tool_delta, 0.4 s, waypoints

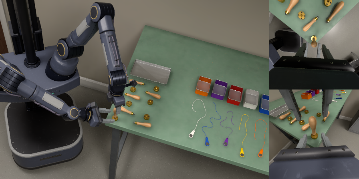R 22 1656 1058, 84 47 28, 31 0 -95, 50. L 47 1583 1066, 1 100 -2, 36 -2 -93, 55. Camera 1693, 7 80 60, 100 -9 0

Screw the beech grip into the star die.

R509500430500500500500 L496488463475508500500
